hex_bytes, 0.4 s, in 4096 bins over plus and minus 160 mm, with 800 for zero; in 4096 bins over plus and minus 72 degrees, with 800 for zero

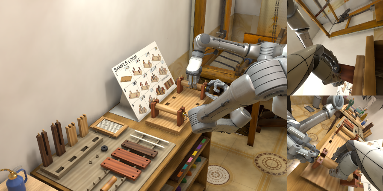R 258 828 1517, 5 100 7, -52 9 -85, 26, tips 15 26 134, 26 68 135, 7 68 135, -11 47 60. L 328 838 1479, -86 2 51, -37 68 -64, 34, tips 15 -26 134, 25 -76 135, 7 -76 135, -11 -44 71. Base. Camera 1678, -1 51 86, 100 2 0

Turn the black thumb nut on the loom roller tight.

8027FC801800800800E4D8008008008008008008008008008008008008077F87FF7FC80D3ABAAB800800800800800800800800800800800800800800800
